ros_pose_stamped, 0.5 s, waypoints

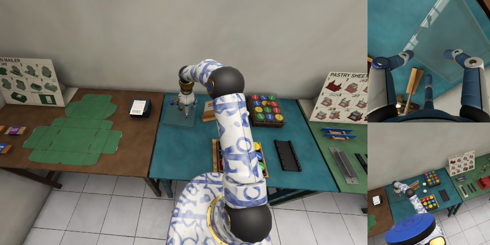R 592 188 106, -1 0 -100, 99 12 -1, 70, tips 0 -43 146, 38 22 147, -37 21 146. Base. Camera 13 157 795, 58 5 -81, 8 -100 0
pose: {position: {x: 0.5919, y: 0.1884, z: 0.1057}, orientation: {x: -0.665, y: -0.747, z: 0.003, w: 0.004}}
gripper: {position: 0.0703}
thumb: {thumb_x: 0.0000, thumb_y: -0.0431, thumb_z: 0.1463}
index: {index_x: 0.0378, index_y: 0.0216, index_z: 0.1466}
middle: {middle_x: -0.0372, middle_y: 0.0214, middle_z: 0.1463}
base: {forward: 0.0000, left: 0.0000, turn_left: 0.000}

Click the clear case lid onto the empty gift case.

pose: {position: {x: 0.6557, y: 0.2268, z: 0.1006}, orientation: {x: -0.644, y: -0.765, z: 0.001, w: 0.000}}
thumb: {thumb_x: 0.0000, thumb_y: -0.0428, thumb_z: 0.1464}
index: {index_x: 0.0375, index_y: 0.0217, index_z: 0.1465}
middle: {middle_x: -0.0372, middle_y: 0.0214, middle_z: 0.1468}
base: {forward: 0.0000, left: 0.0002, turn_left: 0.000}
